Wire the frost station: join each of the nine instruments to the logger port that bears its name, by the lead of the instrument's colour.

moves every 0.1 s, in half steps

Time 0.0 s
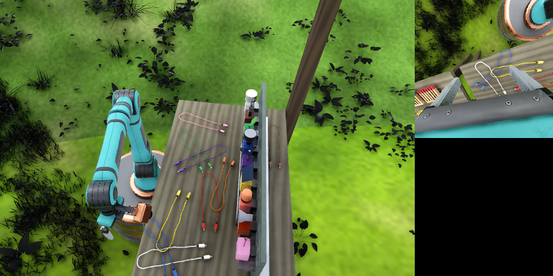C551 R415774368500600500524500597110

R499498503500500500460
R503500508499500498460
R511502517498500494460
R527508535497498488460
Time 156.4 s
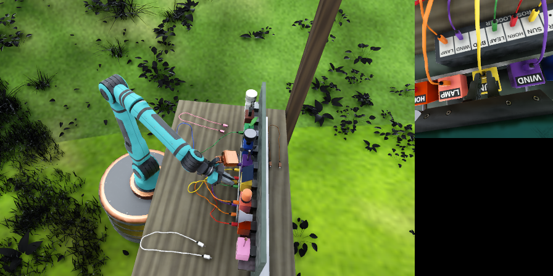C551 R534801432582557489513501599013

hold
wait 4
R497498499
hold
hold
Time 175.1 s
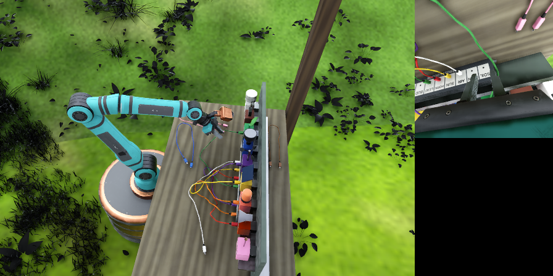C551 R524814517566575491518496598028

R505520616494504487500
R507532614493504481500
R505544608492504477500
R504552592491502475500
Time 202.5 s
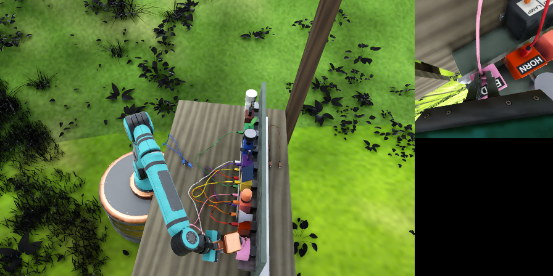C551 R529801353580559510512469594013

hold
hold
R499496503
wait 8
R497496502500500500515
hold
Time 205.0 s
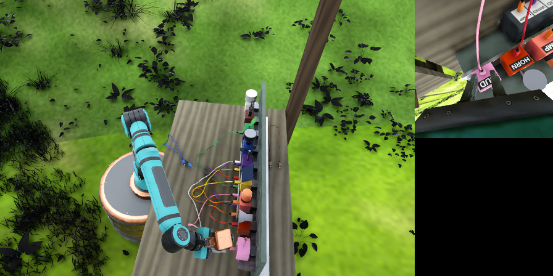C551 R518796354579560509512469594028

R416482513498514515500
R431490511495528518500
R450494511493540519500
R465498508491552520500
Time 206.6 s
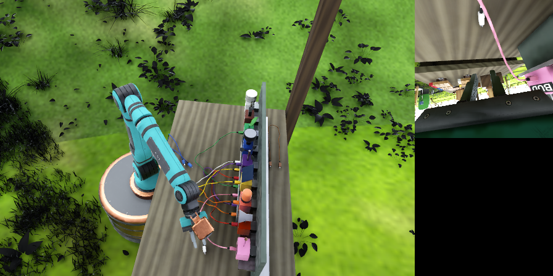C551 R495809358521567429596497526028

R492574505486526504500
R498578511489516502500
R507574522
R515564531
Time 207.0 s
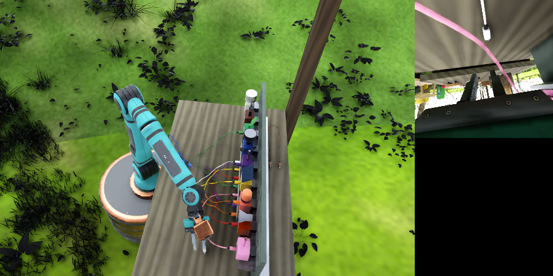C551 R495823360511562423599500514028

R521548536
R523532535
R518518529
R511510521
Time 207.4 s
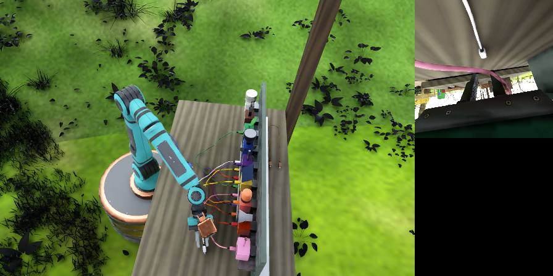C551 R499830365511562422599500514028

hold
hold
hold
R499504503
R502512503
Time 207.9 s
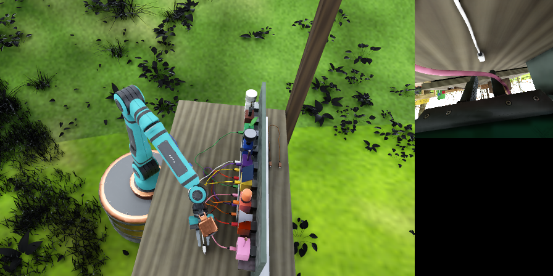C551 R499831366511562423599500514028

R503528505500498500500
R503538505
R500544504
R498538504500498500500
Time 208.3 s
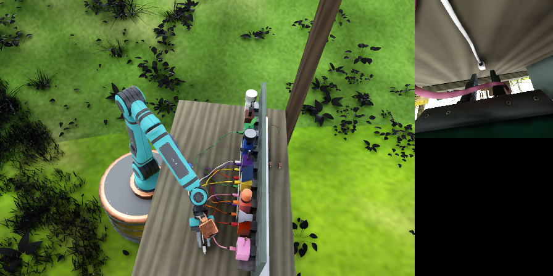C551 R500837367512562423599500515028

R498528504
R498520504
R499510503
hold
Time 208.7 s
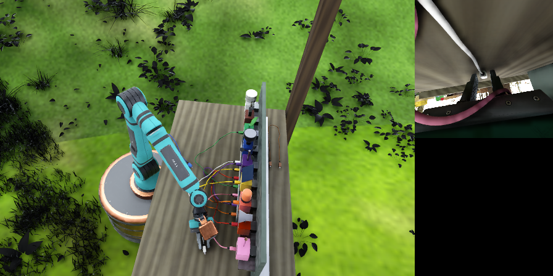C551 R500842367512563423599500516028

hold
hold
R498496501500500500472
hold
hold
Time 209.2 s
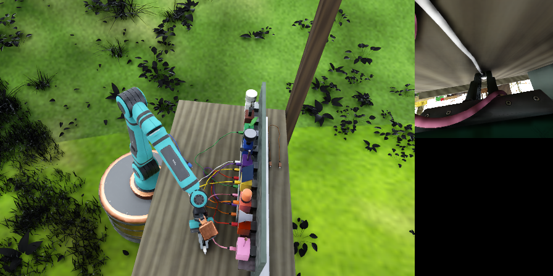C551 R500842367512563423599500516013

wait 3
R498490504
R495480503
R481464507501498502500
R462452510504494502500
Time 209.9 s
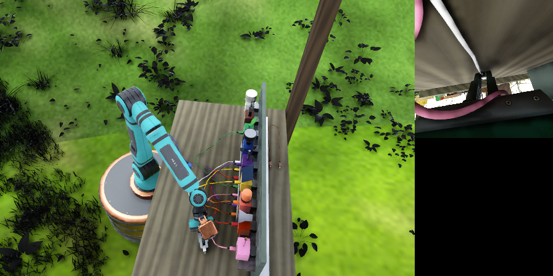C551 R499840367512563423599500516013

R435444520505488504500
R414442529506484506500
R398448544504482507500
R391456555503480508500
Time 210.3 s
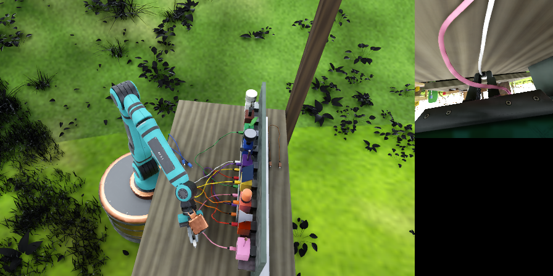C551 R486830372517566427597503524014

R388466569500480507500
R390472577500480507500
R402472584498480508500
R417468589498480508500
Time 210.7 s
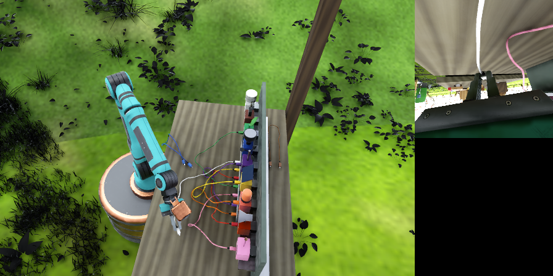C551 R467825384523566429593507536013

R444458595497480507500
R471446599499482506500
R500436604499480506500
R518428607499480506500
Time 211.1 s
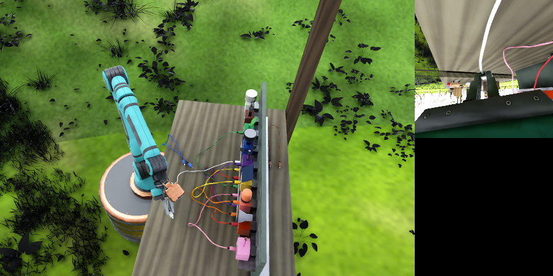C551 R460817401528566431588511546013

R528424610496480505500
R530422611496480505500
R533424612498480504500
R532424610498480504500
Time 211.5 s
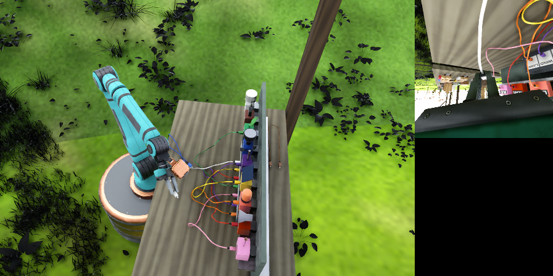C551 R466804421534566433581515556013

R534424609498480504500
R532424610498480504500
R533430607498480504500
R532436603498482504500
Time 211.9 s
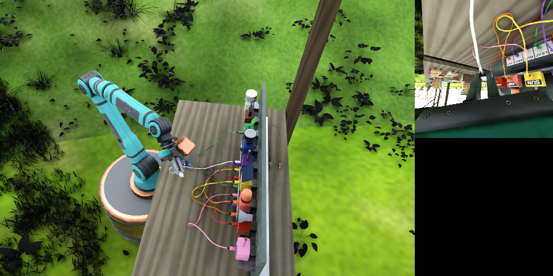C551 R471791440540565436574519565013

R530450595498482504500
R530462588497484502500
R530474585497484502500
R532482584498486501500
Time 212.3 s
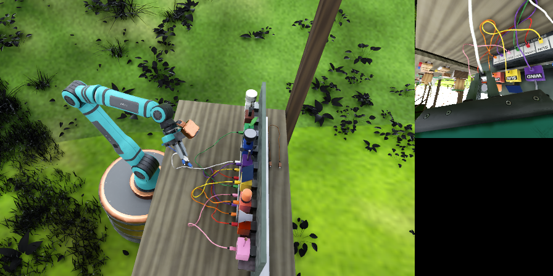C551 R476784456545565438567522571013

R532490584499486503500
R532496584499488503500
R532498584498488504500
R532498584497488502500
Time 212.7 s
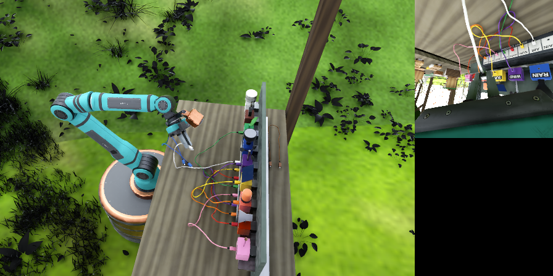C551 R481782471548565441561524576013

R532500584497486502500
R533500588497486502500
R535500592498486504500
R536500598498486504500
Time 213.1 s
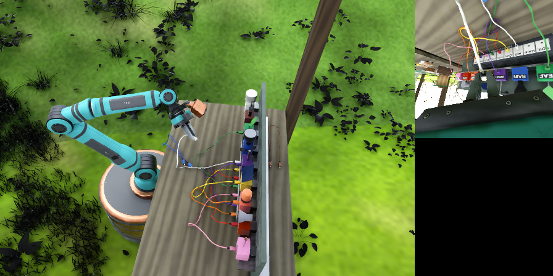C551 R486782486552564443554527580013

R538500604498484504500
R540500612497484502500
R545500619497482502500
R547500626495482503500
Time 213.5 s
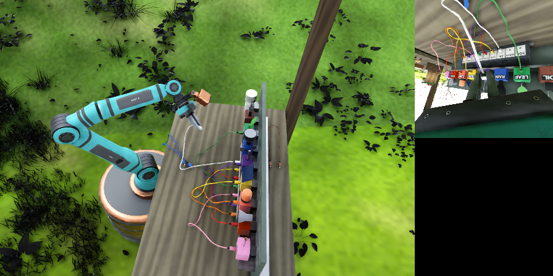C551 R492782504556564447546530584013

R552506630495480503500
R558512632495480503500
R568522625494478502500
R577532621494478502500
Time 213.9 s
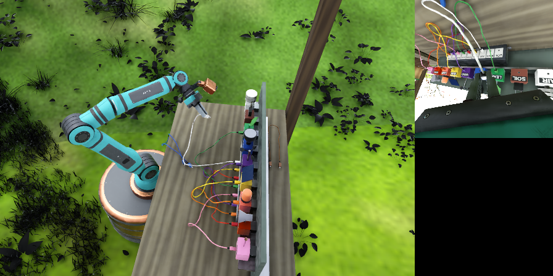C551 R502784526561563452535533588013

R584542617494478502500
R589548617494478502500
R589548614494478502500
R588546612496478500500
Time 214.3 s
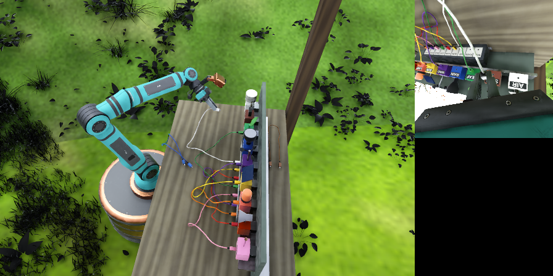C551 R517792546566562457523538590013

R591544601494480499500
R594540585495482496500
R599532558496484493500
R600522534497488492500
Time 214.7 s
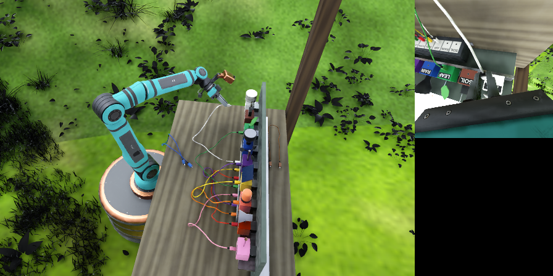C551 R533799561571560463513540590013

R593512512499492491500
R580506499499496491500
R561500495
R538498492500498496500
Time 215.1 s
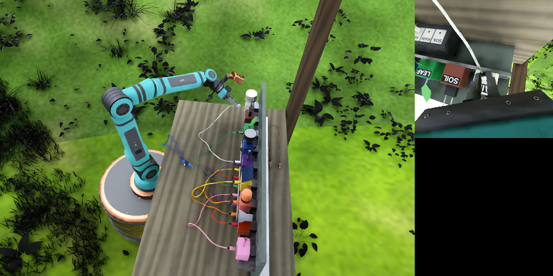C551 R548802563574557465512541591013

R519496497
R505496497
hold
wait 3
R498498497
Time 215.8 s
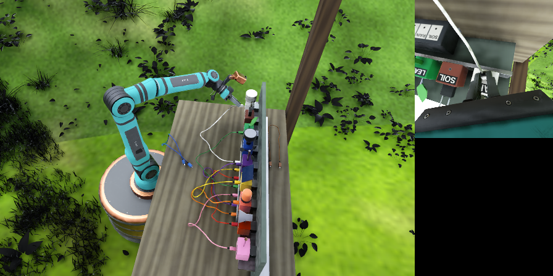C551 R551801562575556465511541591013

R497498495
hold
hold
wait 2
R502496499
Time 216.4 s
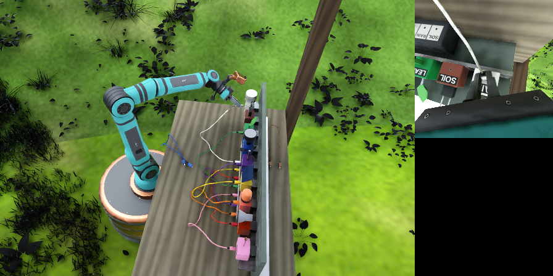C551 R551802562575556465511541591013

R506494498
R511494498
R511494498
R512494497
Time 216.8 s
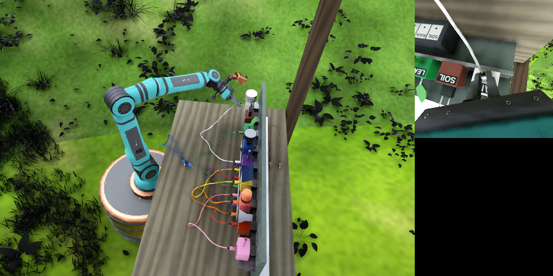C551 R552801562574557465511541591013

R517494496
R521494496
R499498498499500498500
R496498500
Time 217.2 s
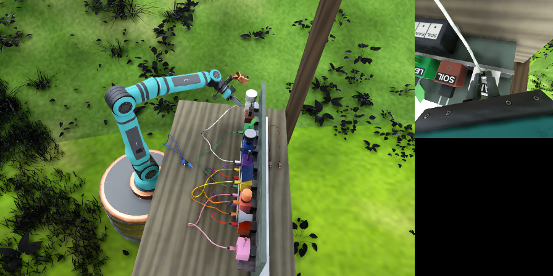C551 R553801562574557465511541591013

R488498500499500498500
hold
hold
R494498499
R494498499500500500500
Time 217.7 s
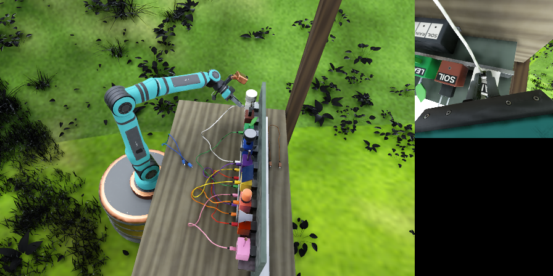C551 R553801562575557465511541590013

R493498500
R491498501502500499500
R491498501
R492498498501500497500
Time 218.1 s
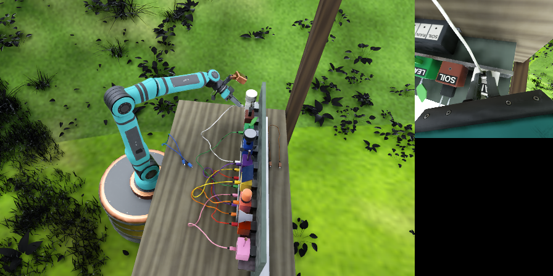C551 R552801562575557465512540591013

hold
hold
hold
R499498498
R503498498
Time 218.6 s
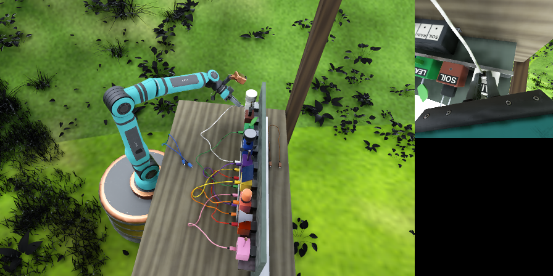C551 R551801562575556465512541591013

R508498497
R512498497
R512496497
R514496496
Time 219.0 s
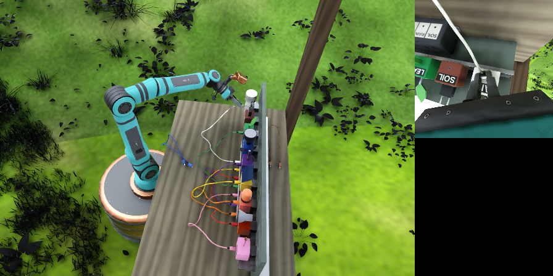C551 R553801562575556465512541591013

R517498496
R517498496
R518500495
R518498495
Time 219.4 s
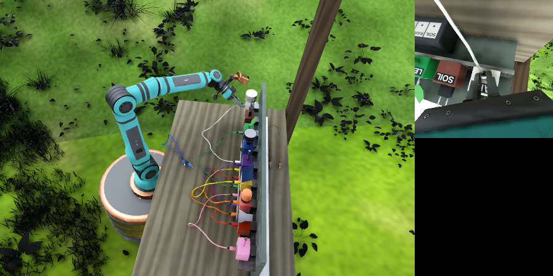C551 R554801562574557465512541591013

R520500494
R499498498500500500500
R499498498501498497500
hold
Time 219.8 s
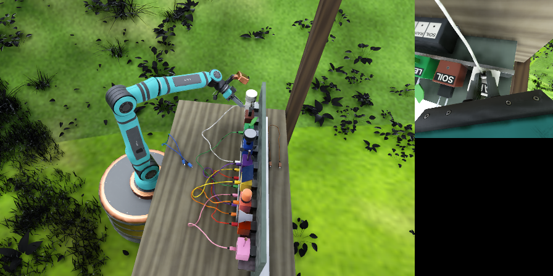C551 R554801562574557465512540591013

hold
R501498497499500498500
hold
R497496499500500500500
hold
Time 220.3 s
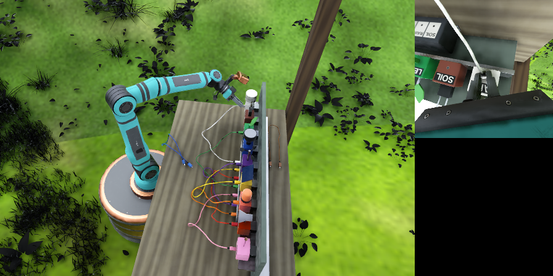C551 R554801562574557465512540591013

hold
hold
R497496499500500500515
hold
